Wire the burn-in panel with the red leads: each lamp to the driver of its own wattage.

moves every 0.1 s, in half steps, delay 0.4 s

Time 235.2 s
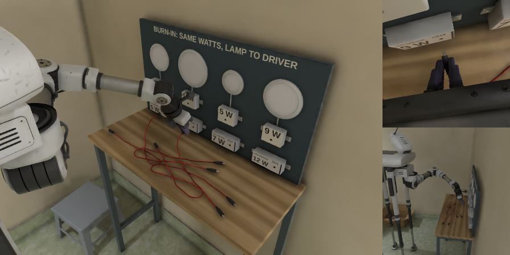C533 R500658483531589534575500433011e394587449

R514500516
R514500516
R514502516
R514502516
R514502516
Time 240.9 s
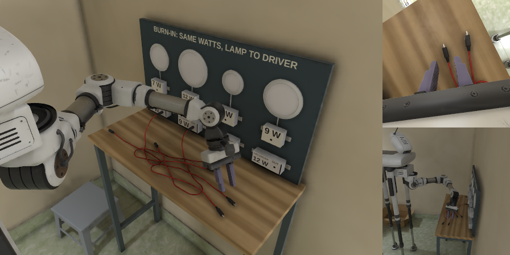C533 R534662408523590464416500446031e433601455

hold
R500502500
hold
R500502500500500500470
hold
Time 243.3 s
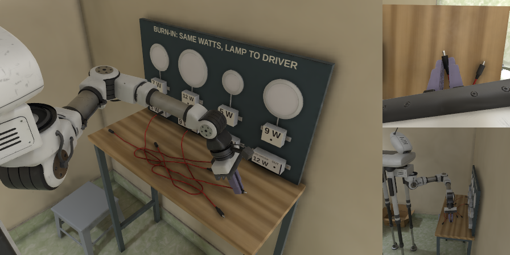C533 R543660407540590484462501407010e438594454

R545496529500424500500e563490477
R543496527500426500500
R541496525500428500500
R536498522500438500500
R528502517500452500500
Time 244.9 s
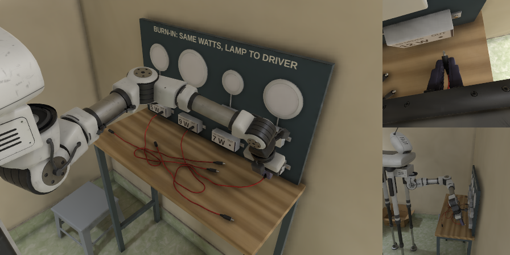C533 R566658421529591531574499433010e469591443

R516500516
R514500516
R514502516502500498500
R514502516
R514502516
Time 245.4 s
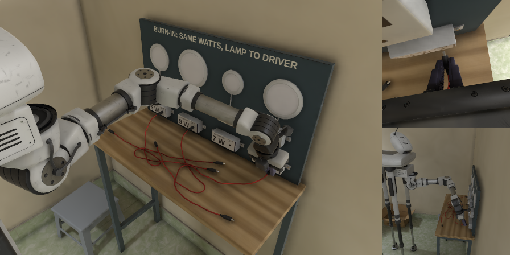C533 R570658426529591531574499433010e471592442

R514502516
hold
hold
R504500504
R500500500
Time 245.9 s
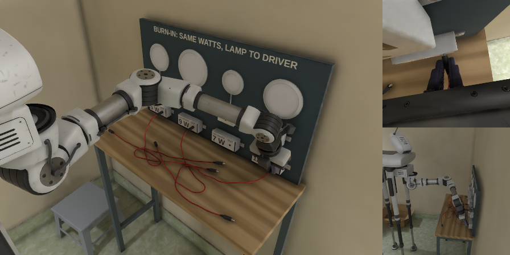C533 R571658427528591531574500433010e472592441

R498500498
hold
hold
R498500500500500502520
hold
hold
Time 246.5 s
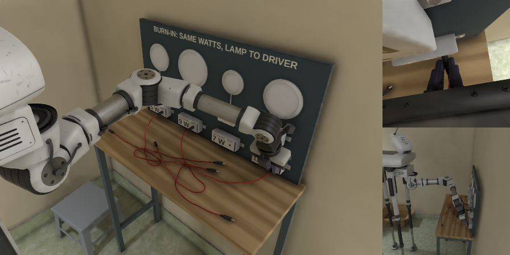C533 R572658428529590531574499433010e471592442

R498500498500500500500
hold
hold
R498496500
R486482500500502500500
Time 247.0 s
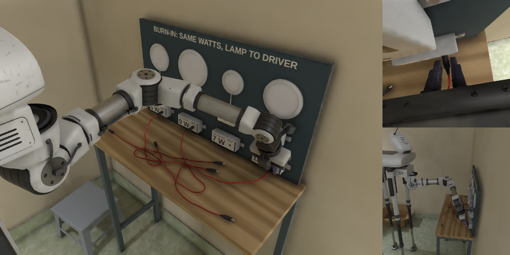C533 R572658428529591531574500433024e471592442

R470466502500506498500
R443466522500522498500
R419478539500540500500
R403492553500556502500
R399496557500566502500
R399498559498570500500
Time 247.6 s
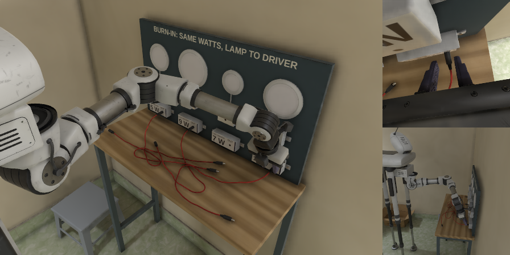C533 R569655427530590531573499432030e468590443

R401500559498572500500
R403502557500572500500
R409506556500568500500
R426516544500556500500
R450524528500540500500
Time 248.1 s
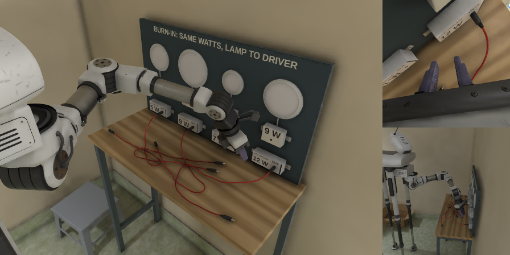C533 R548652438540590517539500408030e434588454

R476518513500522502500
R491508505
hold
R500500500502500500500
hold
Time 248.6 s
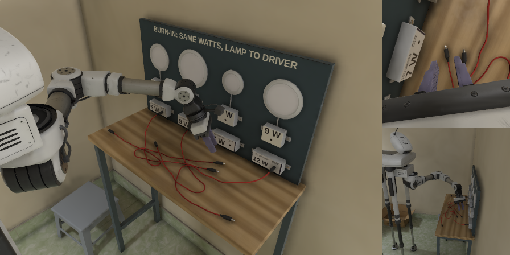C533 R524654451543590493482500402030e409596454

hold
R512526497500498500500
R523552493500496500500
R529566491500494500500
R527560495500494500500
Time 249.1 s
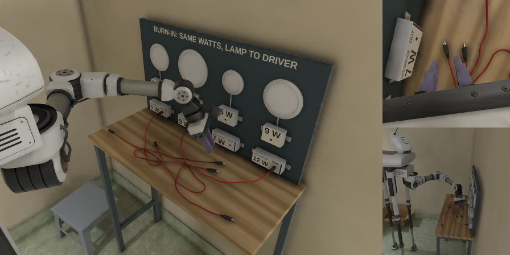C533 R523655452542590492478501402030e408596454

R521546494
R514532498
R508516499
hold
hold
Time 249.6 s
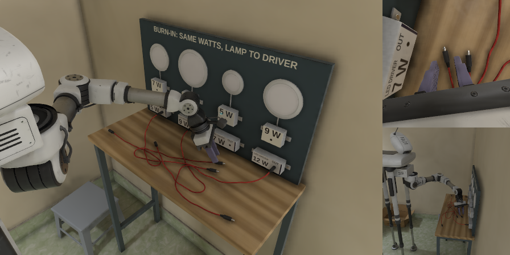C533 R528667450542590493482501402030e414602455

R500504498500500500470
hold
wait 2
R500504500
hold
hold
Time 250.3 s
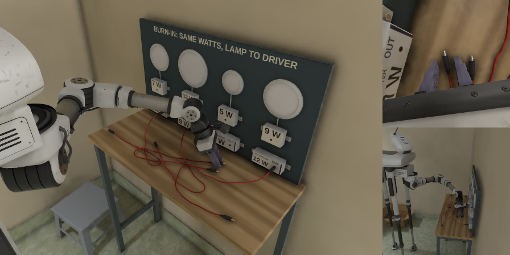C533 R530671450542590493482501402030e416604455

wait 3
R500494502500498500500
R500486500500492500500
R500476498500474500500
R500470498500454500500
R500464500500438500500
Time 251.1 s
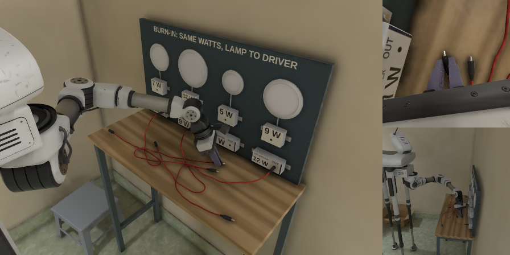C533 R530671450542590493482501402011e416604455

R500462500500432500500
R498462496500430500500e520470500
R499466494500430500500e532478500
R504478500500430502500
R511490511500434502500
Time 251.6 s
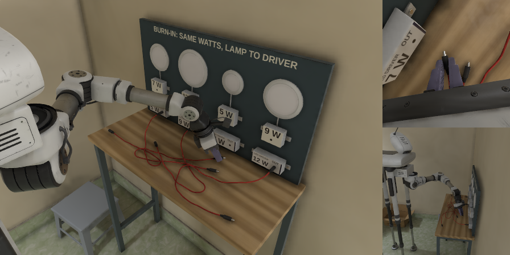C533 R530665450543590505511500401011e416598455

R514500516500452500500
R513504514500472500500
hold
hold
R500500500
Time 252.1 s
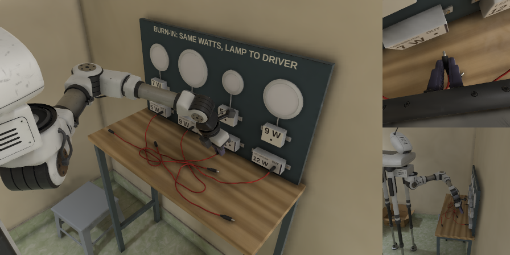C533 R531658450532591528565500424011e425592455

hold
R502500502
R507502507
R515502514500498498500
R518502518
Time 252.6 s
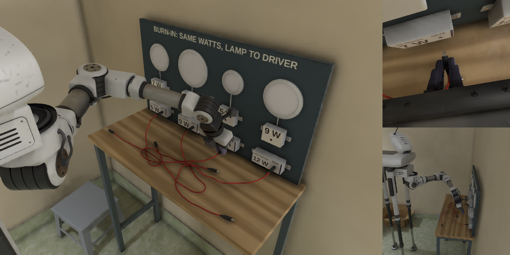C533 R533658452528591531574500433011e429593455

R518500520
R516500518
R516498516
R515500514
R514500516
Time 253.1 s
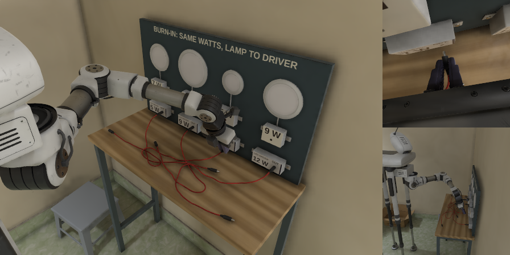C533 R535659455529590532575499433011e430593455

R513500514
R511500511
R511500511
hold
hold
